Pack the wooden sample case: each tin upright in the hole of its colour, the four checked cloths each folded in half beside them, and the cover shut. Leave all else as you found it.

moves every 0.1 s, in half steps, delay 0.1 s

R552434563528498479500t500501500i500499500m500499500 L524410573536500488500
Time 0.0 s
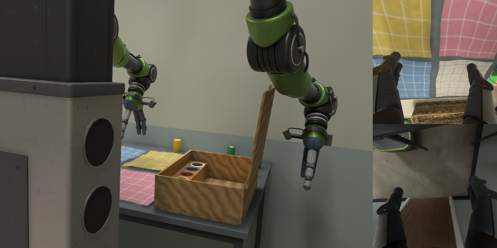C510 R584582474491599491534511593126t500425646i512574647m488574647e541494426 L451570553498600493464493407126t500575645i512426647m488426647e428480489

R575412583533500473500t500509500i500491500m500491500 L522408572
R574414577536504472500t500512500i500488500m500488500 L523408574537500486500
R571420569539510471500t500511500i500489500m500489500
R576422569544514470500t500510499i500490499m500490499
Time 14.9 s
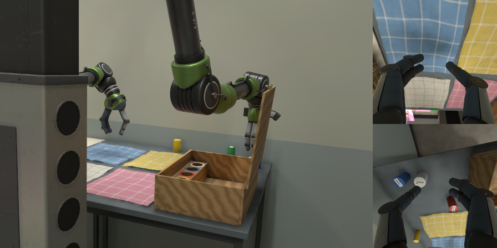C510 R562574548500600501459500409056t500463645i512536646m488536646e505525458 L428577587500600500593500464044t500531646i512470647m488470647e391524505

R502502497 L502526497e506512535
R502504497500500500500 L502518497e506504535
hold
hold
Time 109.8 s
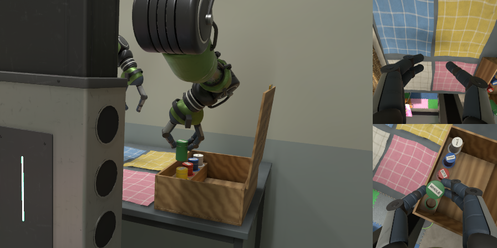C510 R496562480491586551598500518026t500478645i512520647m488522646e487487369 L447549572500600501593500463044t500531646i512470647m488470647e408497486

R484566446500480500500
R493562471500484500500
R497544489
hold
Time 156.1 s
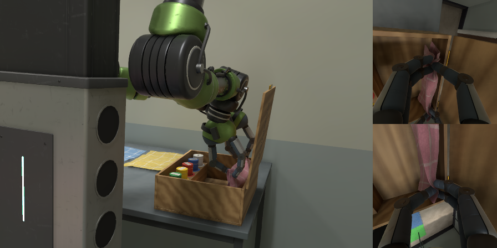C510 R531575463536592488587462470000t500495641i512506644m488506644e487507380 L547575508536592488588462470000t500503642i512489645m488491644e434509474

R477530504505500512500 L476526503505500512500
R477530504504500514500 L474526502506502515500
R475530504506500515500 L474526502506502515500
R476528503506500515500 L475524504506500515500
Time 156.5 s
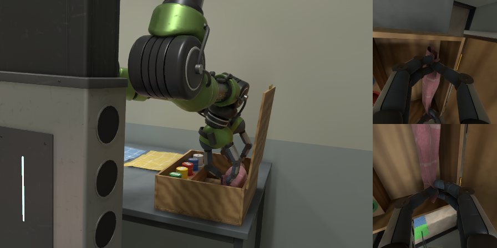C510 R528579464530595490590469469000t500495641i512506644m488506644e487508381 L543579510529595490590469469000t500503642i512489645m488491644e434509474

R477526504507500513500 L476522503504500514500
R481522501505500512500 L479518500503500511500
R487518499 L485514498502500508500
hold
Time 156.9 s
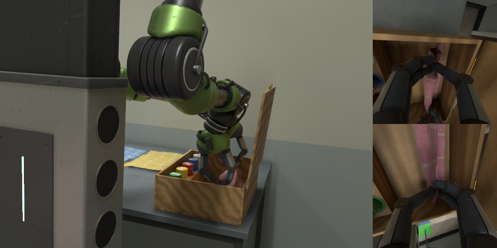C510 R524583466522597493592476468000t500495641i512506644m488506644e487508382 L540583511523597492592476469000t500503642i512489645m488491644e435509474

R495508497
hold
hold
hold
R495508497501500503500 L493504496503500504500
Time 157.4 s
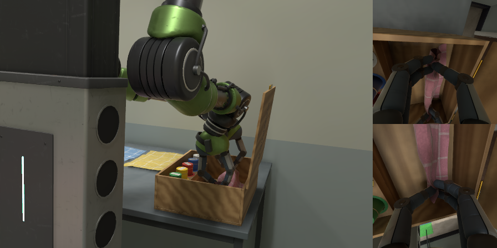C510 R524584466521597493592477468000t500495641i512506644m488506644e487508382 L539584511521597492592477469000t500503642i512489645m488491644e435509474

R489512499502500505500 L488508498503500506500
R483520502503500511500 L483514502504500509500
R477526504506498515500 L478520502505502512500
R476530503506498517500 L476524505506502515500
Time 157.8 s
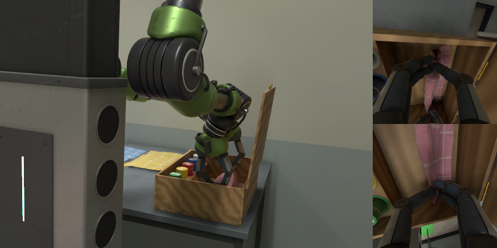C510 R521586467516598494593483468000t500495641i512506644m488506644e487508383 L537586512517598494593482468000t500503642i512489645m488491644e435508475

R475532504506500517500 L475524504507500516500
R475532504506500517500 L476522505507500516500
R476532505505500516500 L479518504507500516500
R480528503506500515500 L484512505507500513500
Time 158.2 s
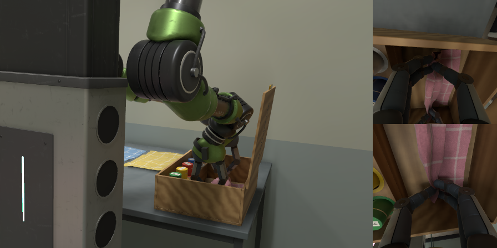C510 R517591468507600498595493468000t500495641i512506644m488506644e486509385 L533591513507600498594493468000t500502642i512489645m488491644e437508475

R483522502503500511500 L488506505506500510500
R488514500503500506500 L494500503
hold
hold
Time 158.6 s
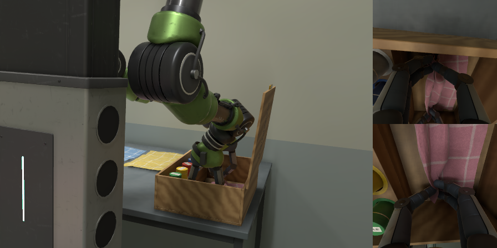C510 R515593469502600499595498468000t500495641i512506644m488506644e486509386 L530594514501600499595498468000t500502642i512489645m488491644e438507476

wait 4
R500504496 L506484501
hold
hold
hold
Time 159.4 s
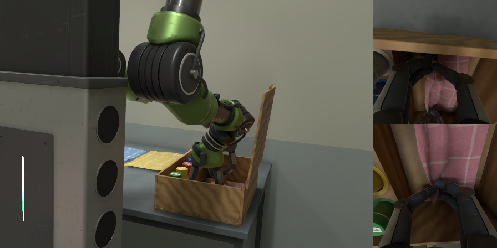C510 R515594469502600500595498468000t500495641i512506644m488506644e486509386 L530593514501600499595499468000t500502642i512489645m488491644e438507476

R497498496 L505484498
R497492496499500502500 L505480498
R497486496501500503500 L501476498503500499500
R497482498500500504500 L498472499503500502500
R494480499 L496470500
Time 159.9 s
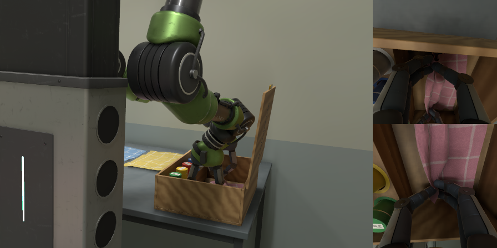C510 R515592469501600500595499468000t500495641i512506644m488506644e486509386 L530592514501600499595499468000t500502642i512489645m488491644e437507475

R491478500501500503500 L493470501503500502500
R490482497501500503500 L493474501
R492486498 L494480499501500503500
R495494497 L495488497
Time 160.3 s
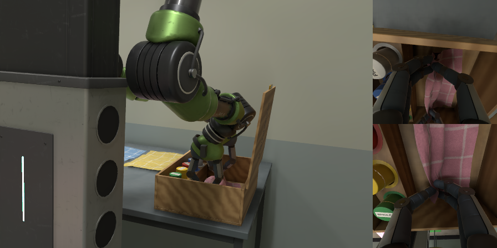C510 R514588469499600500595501468000t500495641i512506644m488506644e486509385 L529588514499600501595501468000t500502642i512489645m488491644e436508474

R497498498502500501500
R497502496
hold
hold
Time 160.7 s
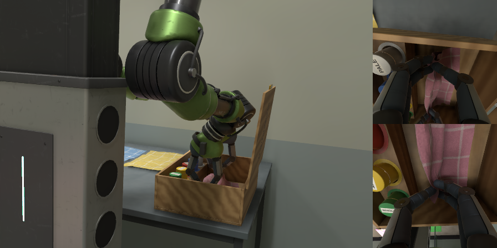C510 R514587469498600500595502468000t500495641i512506644m488506644e485509385 L529587515498600500595502468000t500502642i512489645m488491644e436508474

hold
hold
L496500495
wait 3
Rt500512494i500488495m500489495 Lt500487493i500514494m500511495
Rt500501499i500499499m500499499 Lt500499499i500505498m500502499
Rt500488504i500510502m500510502 Lt500514503i500494501m500492502
Rt500483504i500515502m500514502 Lt500519504i500490501m500488502
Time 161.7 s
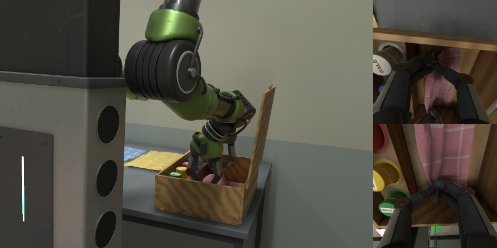C510 R514587469498600500595502468000t500493642i512508645m488508644e485509385 L529587514498600501595502468000t500506642i512488645m488490645e436508474

Rt500483504i500515502m500514502 Lt500519503i500489501m500488502
Rt500492501i500508501m500508501 Lt500510502i500494501m500493501
Lt500503500
hold
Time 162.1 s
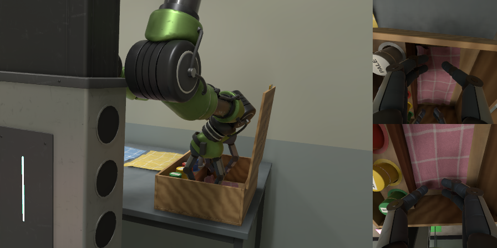C510 R514587469498600500595502468026t500478645i512521647m488521646e485509385 L529587514498600501595502468026t500522645i512479647m488479647e436508474

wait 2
R497500496 L497494496
R495494497 L495488497
R492486498 L492482498
R488480498 L488476498
R487476499 L487472499
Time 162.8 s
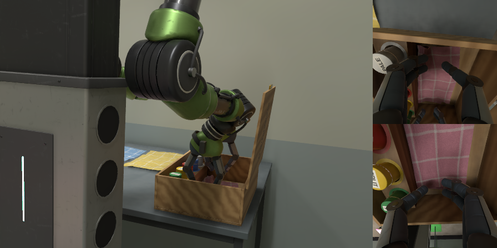C510 R513585469498600500595502468026t500478645i512521647m488521646e486508384 L528585515499600501595502468026t500522645i512479647m488479647e434509474

R487474499 L487470499501502498500
R488472500499502497500 L488470500
R488474500 L487472499
R489478499 L489476499
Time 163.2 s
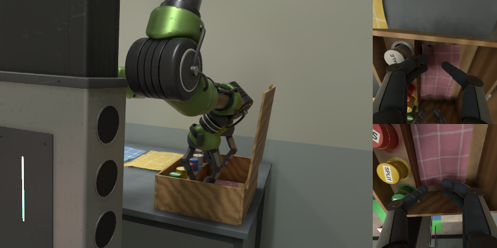C510 R511580470499600500595501468026t500478645i512521647m488521646e487508382 L527580515499600501595501468026t500522645i512479647m488479647e432510473

R490484497 L492480498499500497500
L495488497
R495498497
hold
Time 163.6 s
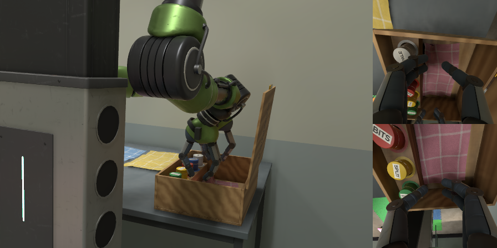C510 R510577470500600500595500467026t500478645i512521647m488521646e487507381 L526577516501600501595500468026t500522645i512479647m488479647e430511472

hold
hold
R502508497
R506516497499498497500
R513526498
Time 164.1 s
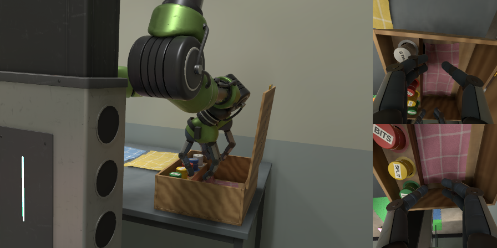C510 R511578470500600500595500468026t500478645i512521647m488521646e487508381 L526577516501600500595499468026t500522645i512479647m488479647e430511472

R514532499
R517536498499500497500
R519538499
R522536498498500495500
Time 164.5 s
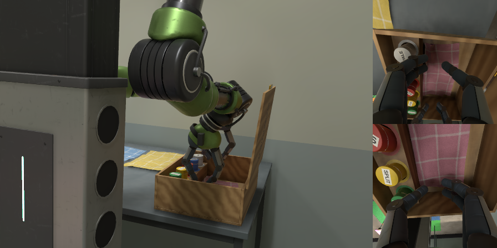C510 R514583471501600499595499468026t500478645i512521647m488521646e487509384 L526577516501600500595499468026t500522645i512479647m488479647e430511472

R524534497498500492500
R525532496499500490500
R528532495497500489500
R528530495497500489500
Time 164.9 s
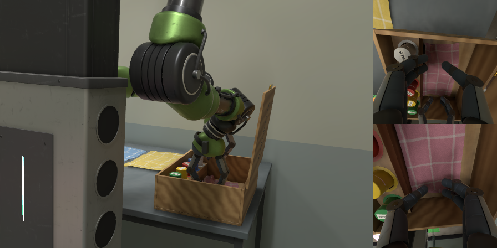C510 R518588471506600498595494468026t500478645i512521647m488521646e487510386 L526577516501600500595499468026t500522645i512479647m488479647e430511472

R528532495497500489500
R522534494497500489500
R516536495
R509534496498498495500
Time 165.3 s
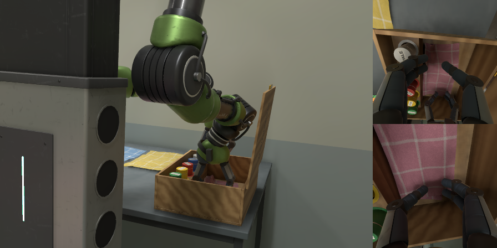C510 R522593470511599496594488468026t500478645i512521647m488521646e488511389 L526577516501600500595499468026t500522645i512479647m488479647e430511472

R505528496
hold
hold
R497506496
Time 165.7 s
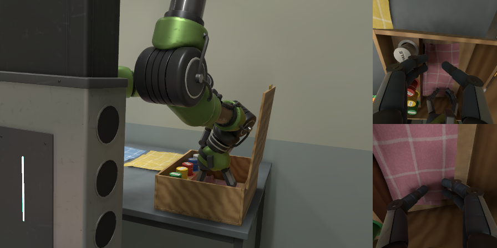C510 R523596470513599496594487469026t500478645i512521647m488521646e489511390 L526577516501600500595499468026t500522645i512479647m488479647e430511472

hold
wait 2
R498506495500502500500
R498508495t500500501
R494508494502502501500
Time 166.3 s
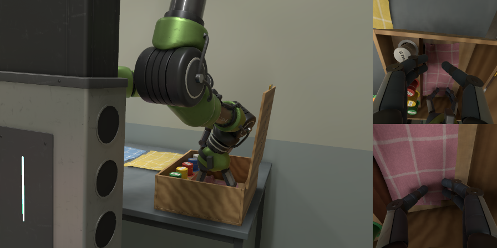C510 R523596470512599496594487468026t500478645i512521647m488521646e489511390 L525577516501600500595499468026t500522645i512479647m488479647e430511472

R490508494503502504500
R487508495
R485508494502500505500t500497501
R485508494
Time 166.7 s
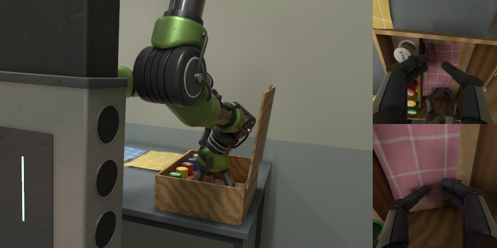C510 R522597470510599497594489468023t500481645i512521647m488521646e488511389 L526577516501600500595499468026t500522645i512479647m488479647e430511472

R483508493502500505500t500495501
R482508495
R482508495502500505500t500494501
R485508494
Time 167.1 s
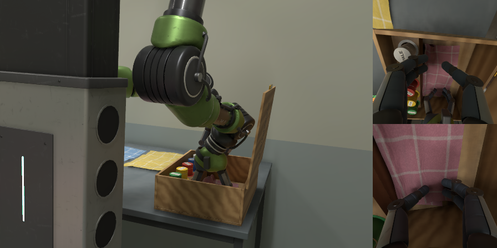C510 R519597470508600498594492467024t500480645i512521647m488521646e488511388 L526577516501600500595499468026t500522645i512479647m488479647e430511472

R490508494501500503500t500494502
R491508495
Rt500494502
hold
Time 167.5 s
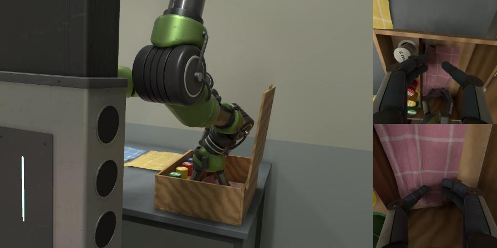C510 R518597470506600498594494467025t500479645i512521647m488521646e488510388 L526577516501600500595499468026t500522645i512479647m488479647e430511472

hold
R498508495500500500500t500494502
hold
Rt500493502
hold
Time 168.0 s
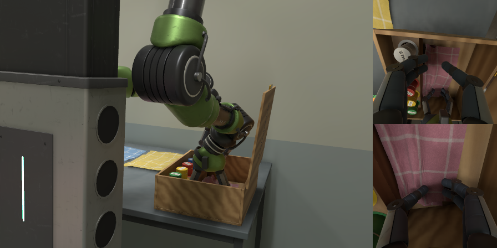C510 R518597470506600498594494467026t500478646i512521647m488521646e488510388 L526577516501600500595499468026t500522645i512479647m488479647e430511472

hold
R500508496499500497500
R504508493
R508506493498500495500
R514506492498500492500
R516508493496500491500
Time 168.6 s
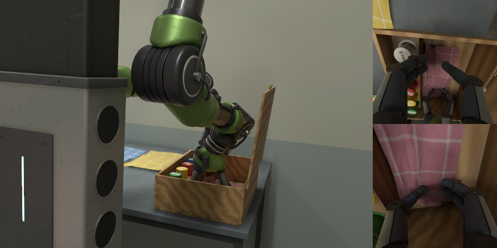C510 R519596470508600498594492467030t500474646i512521647m488521646e488510388 L525577516501600500595499468026t500522645i512479647m488479647e430511472

R517508491496500491500t500499500
R517508491496500491500t500502500
R517508491498500492500t500503500
R516508493498500492500t500504500
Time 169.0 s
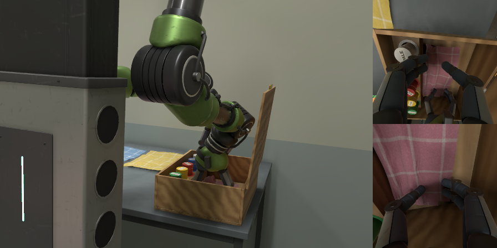C510 R522596469511599496594488468031t500473646i512521647m488521646e488510388 L525577516501600500595499468026t500522645i512479647m488479647e430511472

R511508492t500504500
hold
Rt500503500
hold
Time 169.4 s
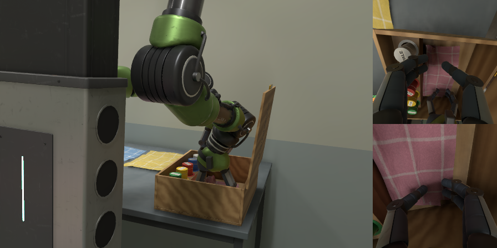C510 R523596469513599495594486468027t500478646i512521647m488521646e488510388 L525577516501600500595499468026t500522645i512479647m488479647e430511472

hold
hold
R500500496
R497492496
R497482498500500500500t500499500
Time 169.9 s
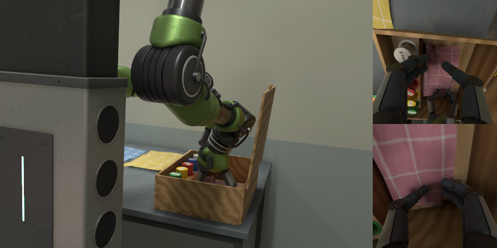C510 R523596468514599495594486468025t500479646i512521647m488521646e488510388 L526577516501600500595499468026t500522645i512479647m488479647e430511472

R494472499502500501500
R487468499503500504500
R479468500503500506500
R475472500504500509500
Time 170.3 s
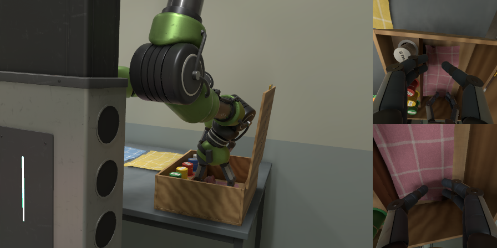C510 R521590469512599496594488467026t500478646i512521647m488521646e487510386 L526577516501600500595499468026t500522645i512479647m488479647e430511472

R472474501503500511500
R470476501503500511500
R470476501503500511500
R470474500504500509500
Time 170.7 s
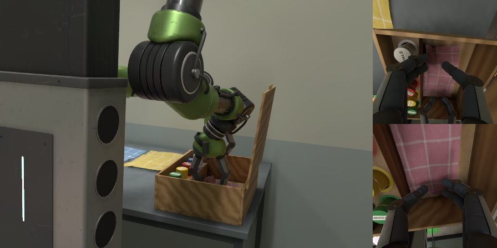C510 R517585470506600498594494467026t500478646i512521647m488521646e487509384 L526577516501600500595499468026t500522645i512479647m488479647e430511472

R473472499
R477470496502500505500
R479470497
R481474497
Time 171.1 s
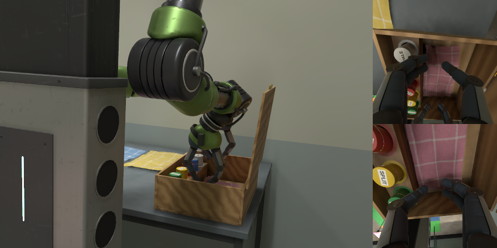C510 R513580470503600499594497467026t500478646i512521647m488521646e487508382 L525577516501600500595499468026t500522645i512479647m488479647e430511472

R484480496
hold
hold
hold
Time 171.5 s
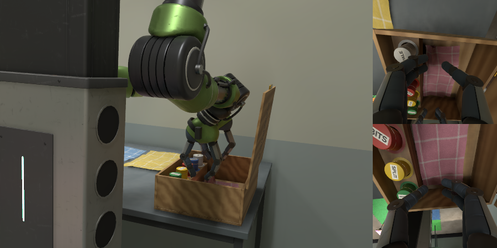C510 R511577470502600499594498467026t500478646i512521647m488521646e487507380 L526577516501600500595499468026t500522645i512479647m488479647e430511472

hold
R495488497t500496500i500504500m500504500 L497486498t500505500i500496500m500495500
R493470501t500488500i500512500m500512500 L496468500t500513500i500487500m500487500
R486448504t500487500i500513500m500513500 L492446502t500513500i500487500m500487500
R482434513 L487432511
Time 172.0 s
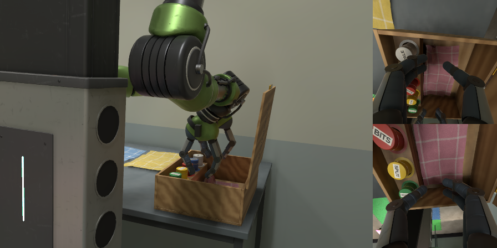C510 R511574470502600499594498467040t500471646i512528647m488528647e488507380 L525574516501600500595499468042t500530645i512472647m488471647e430511472

R475438532 L481434531
R468450553 L473448553
R465470572502500501500 L468466569
R462482582 L465480579
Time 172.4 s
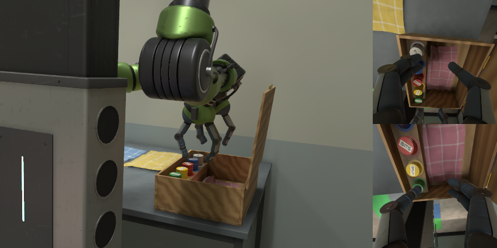C510 R507563477502600499594498467053t500465646i512535647m488535646e495510383 L522563522501600501595499468054t500536645i512465647m488465647e429511475

R460490585 L463488583
R460492585 L462490584501502503500
R458492584 L463488583502502501500
R458492584 L465484584
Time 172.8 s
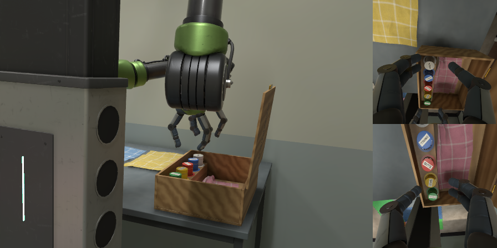C510 R501561491502600500594498467053t500464646i512535647m488535646e502514395 L517561537500600500594500467054t500536645i512465647m488465647e430509481

R460494585501500503500 L466480586503500499500
R460494585 L468474590504500497500
R461494586 L472468592505500496500
R460492585 L473464595507502495500
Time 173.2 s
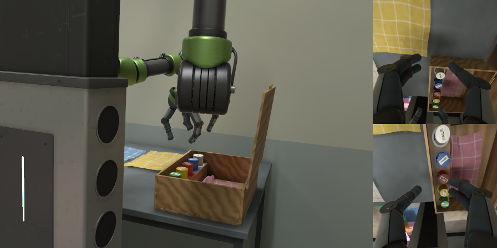C510 R495559506501600500594499467053t500464646i512535647m488535646e504516410 L510559551500600500594500467054t500536645i512465647m488465647e431506488

R461492583 L475458598508502493500
R461492583 L477452599511500492500
R461492583502502501500 L478446602511500492500
R461492586 L479438607514500492500
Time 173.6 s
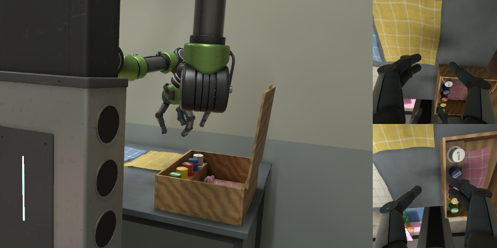C510 R489558521501600499594499467053t500464646i512535647m488535646e504516425 L505558565500600500594500466054t500536645i512465647m488465647e432502497

R461494583 L484428612517500489500
R462494584 L487418619520502488500
R462492584 L489408622521502487500
R462492582 L493396629524502486500
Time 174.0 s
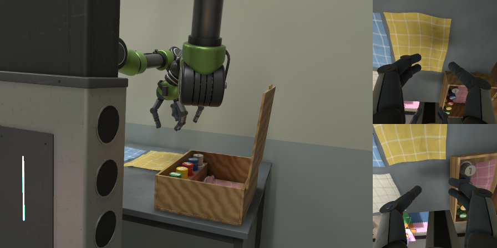C510 R483556536501600500594499466053t500464646i512535647m488535646e503514439 L499557580499600499594501466054t500536645i512465647m488465647e433495507

R465492575 L498384627529500484500
R469494565 L507372627533500482500
R472494555502500501500 L510372618
R476494548 L519358609538500480500
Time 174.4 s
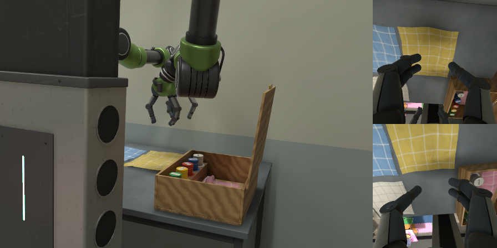C510 R478555549501600500594499466053t500464646i512535647m488535646e501510451 L493556592499600498594501466054t500536645i512465647m488465647e434488517

R478492543 L528354593
R484492530
R490492517
R494492506504500500500
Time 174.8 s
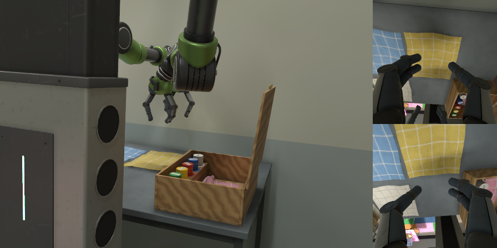C510 R475555555500600499594499466053t500464646i512535647m488535646e499507457 L491555596498600498594501466054t500536645i512465647m488465647e434485519

L538362567
R497490501
hold
L538364567
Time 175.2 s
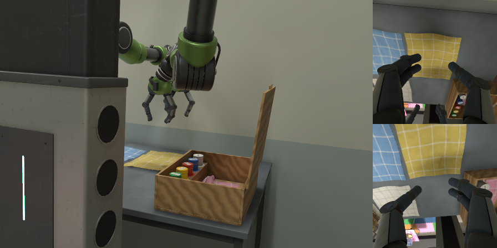C510 R475555555500600499594499466053t500464646i512535647m488535646e499508457 L492555597498600498594501466054t500536645i512465647m488465647e434485519

R498490503
hold
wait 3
R496498503e503482557 L538374564e527422563
R496512503e503494557 L538388564e527434563
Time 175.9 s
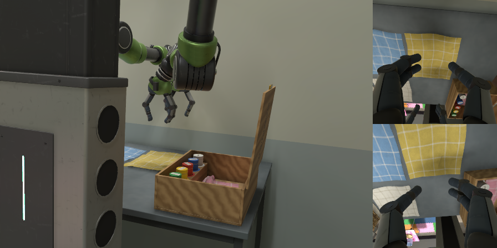C510 R475555556500600499594499466053t500464646i512535647m488535646e499508457 L492555597498600498594501466054t500536645i512465647m488465647e434485519

R497530501e503510557 L538406564e529448564
R497546501e503518557 L538422564e529454564
R498558499e504522555 L536434563e529456567
R498554499e504522555 L536428563536500481500e529456567
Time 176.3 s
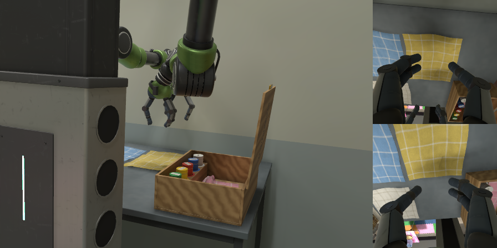C510 R475561556500600500594500466053t500464646i512535647m488535646e499515457 L492562597498600498594501466054t500536645i512465647m488465647e434492519

R498550499e503522557 L538424564e529458564
R498548499e503524557 L537420566e529460564
R498548499e503524557 L538422564e529462564
R498546499e503524557 L537420566e527460563
